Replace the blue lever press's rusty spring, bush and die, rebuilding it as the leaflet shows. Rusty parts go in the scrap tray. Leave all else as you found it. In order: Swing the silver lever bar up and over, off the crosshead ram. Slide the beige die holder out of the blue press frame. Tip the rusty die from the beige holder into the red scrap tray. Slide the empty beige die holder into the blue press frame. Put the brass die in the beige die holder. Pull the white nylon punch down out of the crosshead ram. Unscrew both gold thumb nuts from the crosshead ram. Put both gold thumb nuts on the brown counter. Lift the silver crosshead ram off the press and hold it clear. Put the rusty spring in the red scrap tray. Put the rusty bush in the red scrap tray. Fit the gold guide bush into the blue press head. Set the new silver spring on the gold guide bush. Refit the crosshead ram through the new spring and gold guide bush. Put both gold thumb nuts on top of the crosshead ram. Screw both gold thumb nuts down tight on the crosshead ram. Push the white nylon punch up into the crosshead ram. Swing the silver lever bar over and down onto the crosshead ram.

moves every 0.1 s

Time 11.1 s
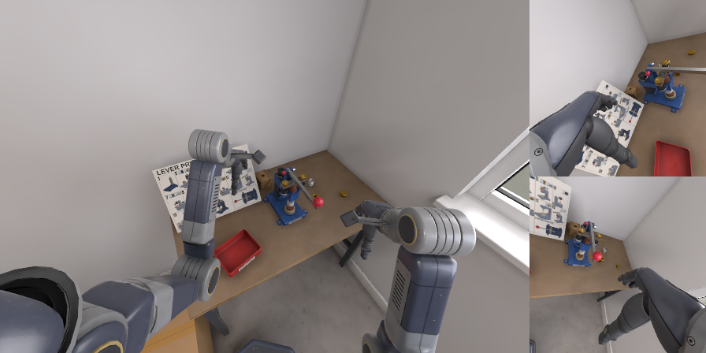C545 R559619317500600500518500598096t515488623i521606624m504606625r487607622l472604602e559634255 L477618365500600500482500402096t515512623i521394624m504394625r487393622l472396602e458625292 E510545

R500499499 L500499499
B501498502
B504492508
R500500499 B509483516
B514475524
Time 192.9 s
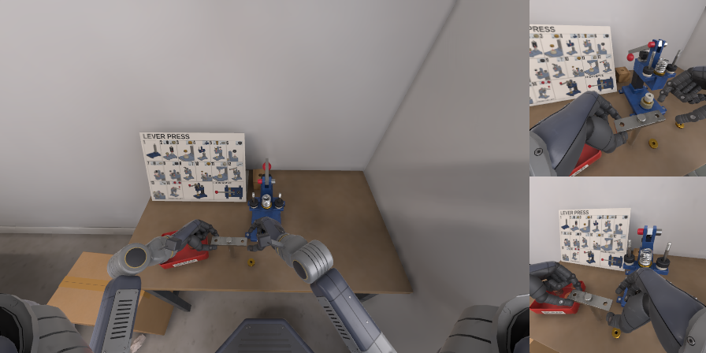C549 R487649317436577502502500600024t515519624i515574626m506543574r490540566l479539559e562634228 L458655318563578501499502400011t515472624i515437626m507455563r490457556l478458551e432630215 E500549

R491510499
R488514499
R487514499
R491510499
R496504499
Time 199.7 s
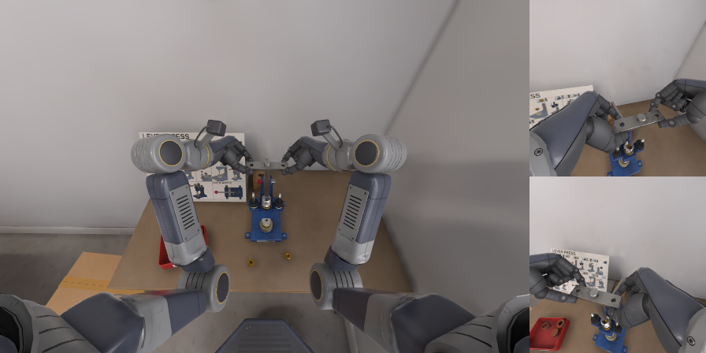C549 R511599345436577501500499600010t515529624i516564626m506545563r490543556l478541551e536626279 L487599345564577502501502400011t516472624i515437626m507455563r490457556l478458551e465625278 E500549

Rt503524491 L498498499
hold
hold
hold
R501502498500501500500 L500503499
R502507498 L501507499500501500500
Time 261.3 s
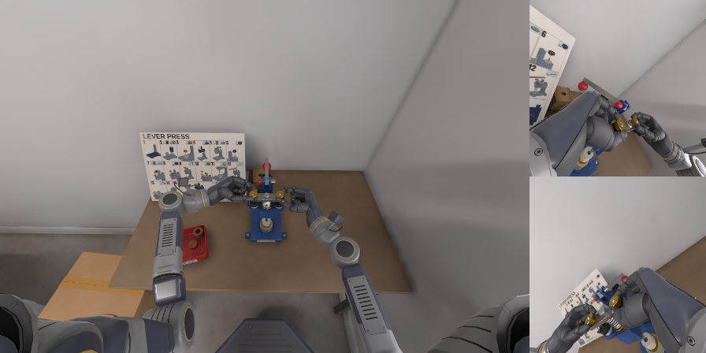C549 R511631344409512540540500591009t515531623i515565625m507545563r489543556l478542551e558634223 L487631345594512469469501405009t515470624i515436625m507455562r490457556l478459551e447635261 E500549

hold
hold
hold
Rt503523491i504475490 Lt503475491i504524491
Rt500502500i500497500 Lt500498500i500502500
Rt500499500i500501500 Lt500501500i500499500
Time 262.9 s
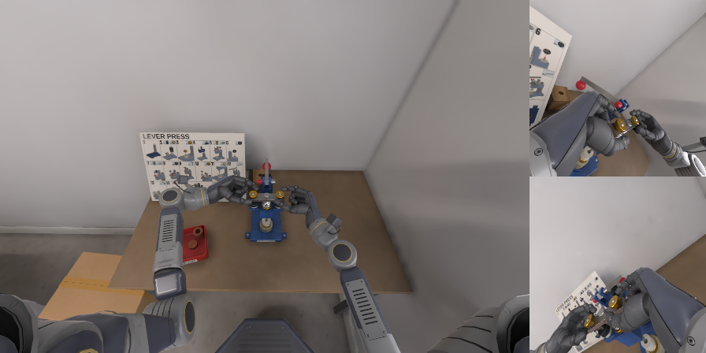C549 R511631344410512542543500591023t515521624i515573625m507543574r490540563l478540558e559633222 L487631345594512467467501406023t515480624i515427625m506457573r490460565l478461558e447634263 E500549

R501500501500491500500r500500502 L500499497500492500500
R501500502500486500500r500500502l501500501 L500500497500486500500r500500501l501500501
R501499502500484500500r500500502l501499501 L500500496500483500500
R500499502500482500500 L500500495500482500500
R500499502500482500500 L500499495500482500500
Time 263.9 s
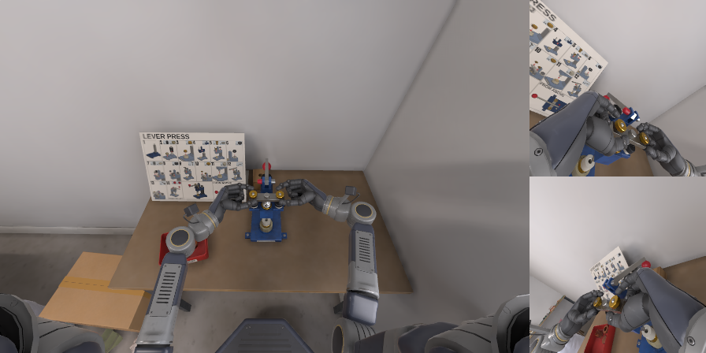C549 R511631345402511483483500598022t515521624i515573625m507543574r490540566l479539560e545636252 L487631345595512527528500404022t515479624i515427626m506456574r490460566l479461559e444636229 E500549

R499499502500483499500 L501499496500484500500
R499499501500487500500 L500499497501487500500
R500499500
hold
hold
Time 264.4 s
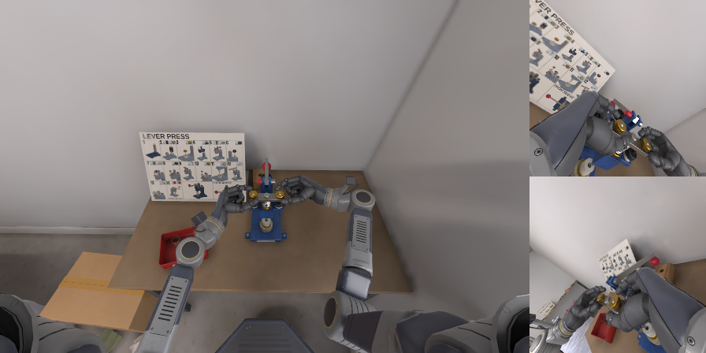C549 R511631345406512469468500595022t515521624i515573625m507543574r490540566l479539560e543634264 L487631344590512541541501409022t515479624i515427626m506456574r490460566l479461559e441634223 E500549

hold
R500500499500500499500t500507500i500493500 L500500499499500499500t500494501i500508500
Rt500512500i501488500 L500500499499499499500t500489500i500513500
Rt500511500i501488500 Lt501489500i501513500
Rt500503499i500496499 Lt500495500i500504500
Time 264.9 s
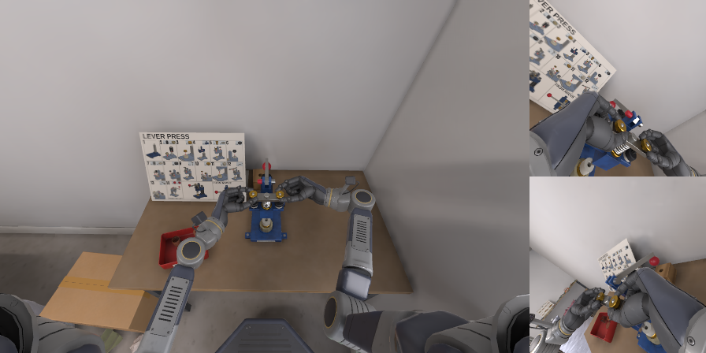C549 R511631345406512469468500595011t515528625i515566626m507544574r490540566l479539560e543634264 L487631344590512542542500409011t515472625i515435627m506456574r490460566l479461559e441634222 E500549

R500499498t502518494i503481493m500500498r500500498l500500498 Lt501492498i502511497m500500499r500500499
Rt504533485i506467484m500500497r500500497l501500497 Lt503476491i505527489m500500497r500500497l500500498
Rt505540480i508461478m500500497r500500497 Lt505462482i508539479
Rm500500497r500500497l501501497 Lt505459479i506542475m500500497r500500497l500500497
Rt505540479i508460478m500500497r500500497 Lt505458478i503543474m500500497r500500497
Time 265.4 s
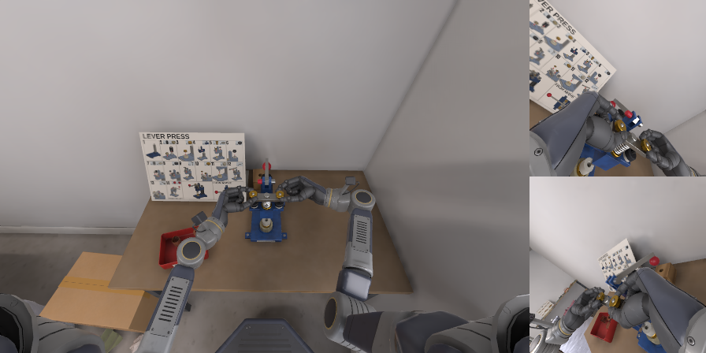C549 R511631345406512469469500595008t515531624i515564625m507544570r490540562l479540556e543634263 L487631344590512541542499409009t514470624i516437626m506456571r490460563l479461557e441634222 E500549

Rm500500497r500500497l500500498 Lm500500497r500500497l501499498
Rm500500497r500500497l500500498 Li508543475m500500497r500500497l501499498
Lt507460480m500500497r500500497l500499498
Rt505539480i508459477m500500497r500501497l500501498 L499501499500501500500t507462481i508541477m500500497l500500498
R500499498500505500500 L499501500500506500500t507463483i508540479m500500497r500499497l500500498
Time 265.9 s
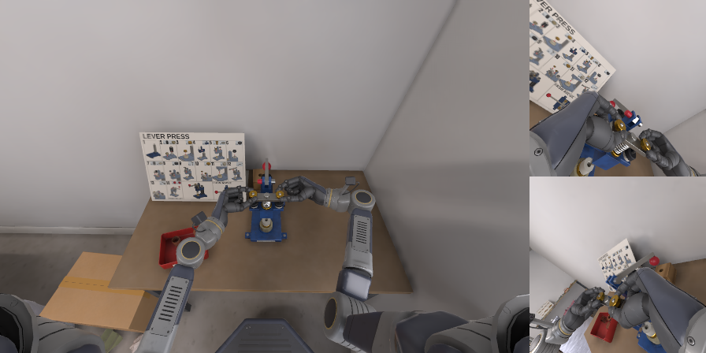C549 R511631345406512470469500595008t515531624i515565625m507544565r490540558l479540553e543634264 L487631344591512540540500409008t514470624i516436626m506456566r490460559l479460553e441634223 E500549

R501499497500510500500m500500497l500501498 L499501501500510500500t506465484i507539480m500500497l500499498
R501499497500512500500 L498501501500512500500t506465484i507537481
R501499497500512500500m500501498r500501499l500501499 L499501500499513500500t506465484i507536482m500499498r499499499l500499499
R501499498501508500500 L499500500t506466485i507535483
Li506535483r500499499l500500499
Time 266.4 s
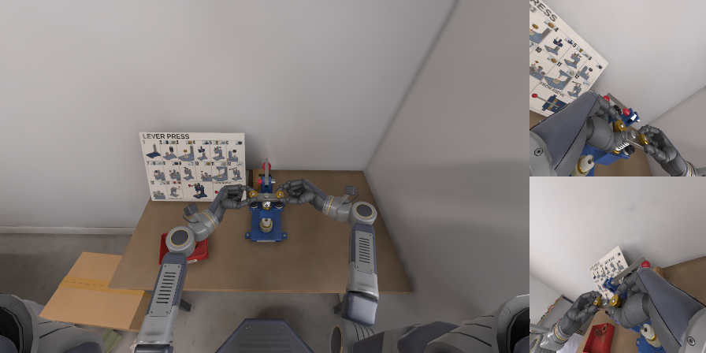C549 R511631345402513487486500599008t515532624i516565625m507545562r490542557l478542551e545636252 L487631345596512525525500403010t515471625i515437626m506455563r490458556l478458552e444636229 E500549

Rr499501499 L500500498500502500500r500498499
hold
hold
R500499498500506500500 L500500499500506500500
R500499498500511500500 L499500500500511500500
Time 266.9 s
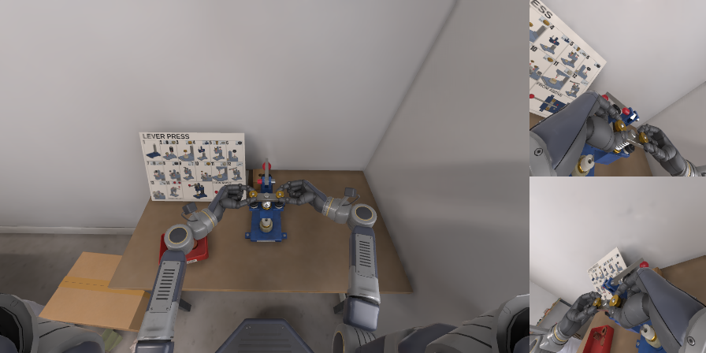C549 R511631345401513492492500600008t515532623i516565625m507545562r490542556l478542551e545637249 L487631345597512519519500402010t515471625i516437626m506455563r490457556l478458551e444636231 E500549

R500499497500513500500 L499500500499514500500
R500499497500512500500 L500500500499513501500
R500499498500508500500 L500500499500509501500
hold
L500500498
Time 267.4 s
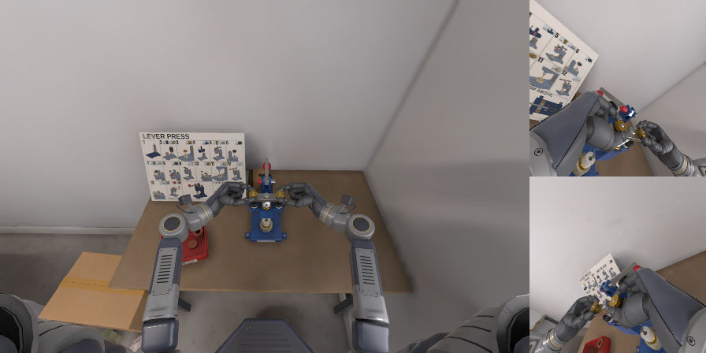C549 R511631344401513505505501600008t514532623i516565625m507545562r490542556l478542551e549637239 L486631345599512506506500400010t516471625i516437626m506455563r490457556l478458551e446637239 E500549

hold
R500500499501502500500 L501500498499502500500
R501500498501506500500 L502500499499506500500
R502499497500511500500 L503500500500511500500
R502499497500513500500 L503500500500514500500
R501499497501512500500 L505500500500514500500
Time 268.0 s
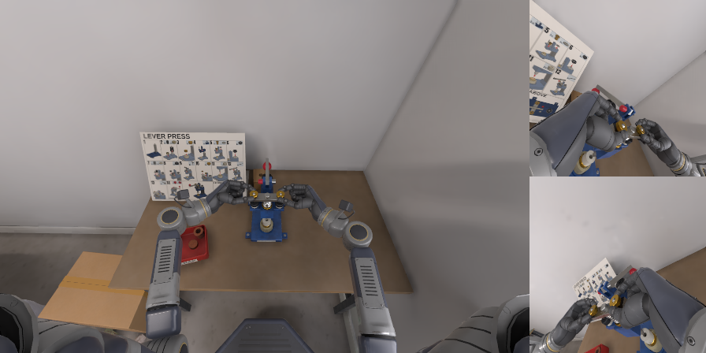C549 R511631344403513518518500598008t514532623i516565625m507545562r490542556l478542551e554636232 L487631346599512494494500400009t516470624i516437626m506455563r490457556l478458551e448637247 E500549

R502499498501508501500 L506500499499509500500t505463483i507537481
Rt507538481i508458477r500501500 Lt505461481i507538479
R502499499 L505500497500502501500
R502499499500501500500
L506501497t506460480i508539479
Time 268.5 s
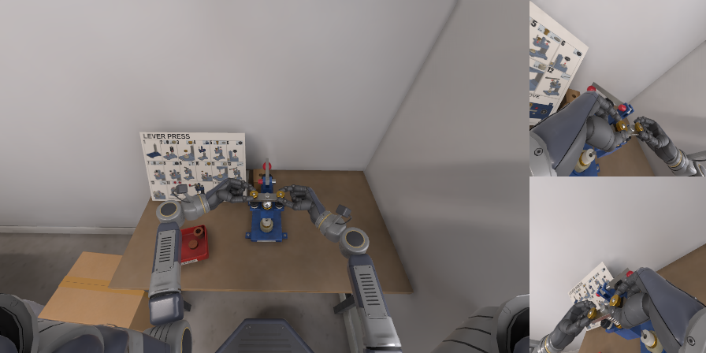C549 R511631344404513524524500597008t515532623i515566625m507545562r490543556l478542551e556635229 L486631346598512487487500401009t516470624i516438625m506455563r490457556l478458551e448637251 E500549

hold
hold
hold
R502500498500506500500 L508501497500507501500
R502500497500511500500 L509501498500512501500t505462481i508538480e505496523
R501500497500513500500 L509501498499514500500
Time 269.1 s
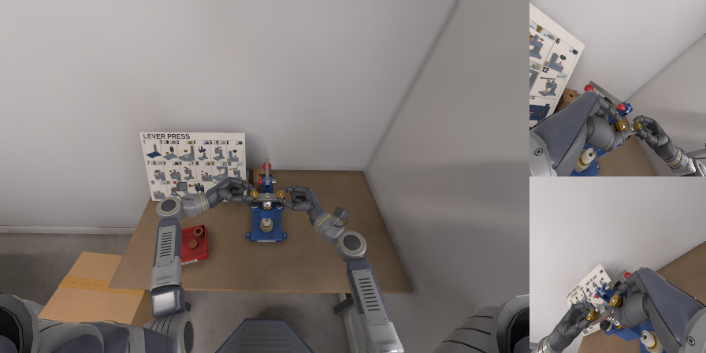C549 R511631344406513531532500595008t515532623i515566625m507545562r490543556l478542551e558635226 L486631346597512480479500402009t516470624i515438625m506455563r490457556l478458551e449636256 E500549

R501500497500513500500 L509501498499514500500t505462482i508537481
R502499497500508501500 L508501496500510501500
hold
R502500498501501500500 Lt503473488i506529485
L513500493t502480492i505525489m500500501r500501501
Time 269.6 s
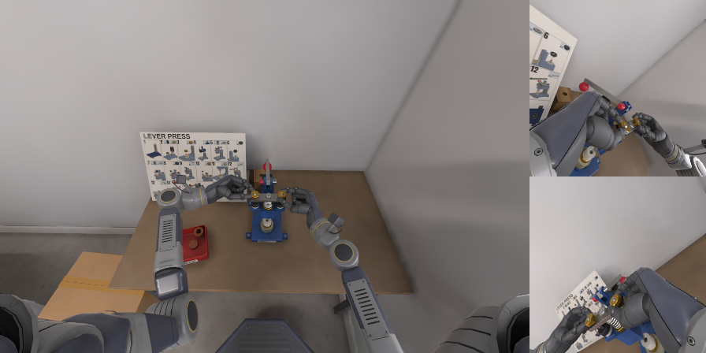C549 R512631343410513542542500591008t515533623i515566625m507545562r490543556l478542551e561633221 L486631346594511469469500405001t516464622i516441625m506455563r490457556l478458551e450634262 E500549

Lt501485494i503520492m500500502l501500501
Lt501490497i503514495m500501503r500501502l501501502
Lt500495499i501509497m500501503r500501503l501501503
Lt500498500i501506498m500501504r500501503l500501503
R504500498 Lm500500504r500501503l500501503
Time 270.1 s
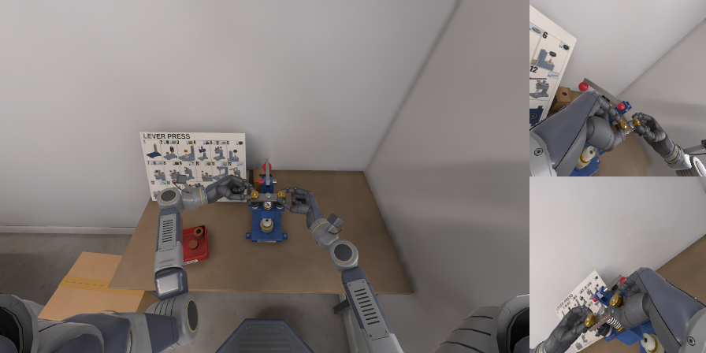C549 R512631343410513542542500591008t515533623i515566625m507545562r490543556l478542551e561633221 L486631346594512469469500405003t515467623i516440625m506456566r490458559l479459553e449634262 E500549

Lr500501503
R504500498t507536482i509457476 Lm500500502l501500502
Lm500500502
Lr500500501
Rt504527489i506467486 Lt501497499i501505499
Rt501508498i501490498 Lt500499500i500501500m500500499
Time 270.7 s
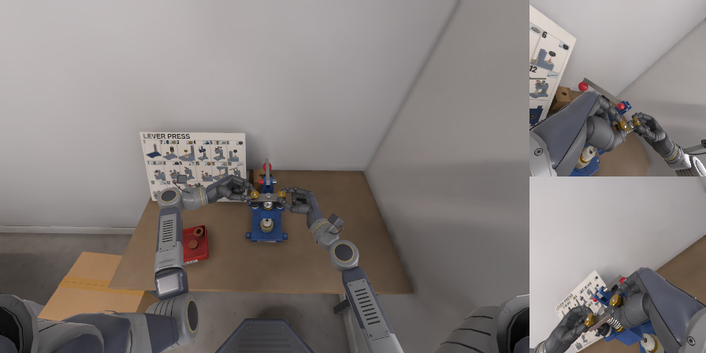C549 R512631343410513542542500591008t515532623i515566626m507545562r490543556l478542551e561633221 L486631346594512469468500405005t515468623i516439625m507456570r490459563l479460557e450634262 E500549

Rt500499500i500501500 Lt500501500i500499500r500500499
Rt500498500i500502500 Lt500503500i500498500
Rt500497500i500503500 Lt500503500i500499499
Rt500496500i500504500m500500501 Lt500503500i500499499
Rt500491500i500505499m500499505r500500503l500500503 Lt500508501i500494500m500500502r500500502l500501501
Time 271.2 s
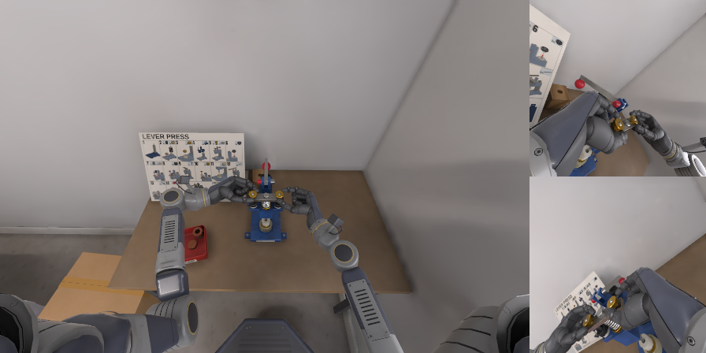C549 R512631344410513543543500590016t515527624i515571626m507545563r490543556l478542551e560633222 L488631345594512467467500406013t515473623i515433625m507456569r490459562l479460557e448634262 E500549

Ri500502499m500498507r500499504l501498505 Lt500508501i500493500l500500502
Rt500495501m499498507r500498507l500499503 Lt501505500m500501503l500500502
Rm499500506r500499504l501498504 Li500499500m500500503r500500502l500500502
Rm500501505r500501503l501499504
Rm500500502r500500502l501499503 Lr500500502
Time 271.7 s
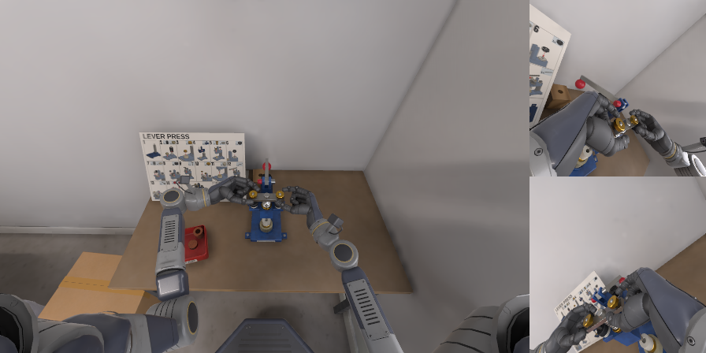C549 R512631344410513543543500590023t515520625i515573625m506543572r490541563l479539558e560633222 L488631345594512467467500406022t515479624i515427625m507457573r490459565l479461559e449634262 E500549

R501500499500499500500m500500502l500500502
R500500500499493500500r500499501
R500499502500487500500m500501501r500499501
R501499503500484500500
R501499503500483500500r500499501 L500498500
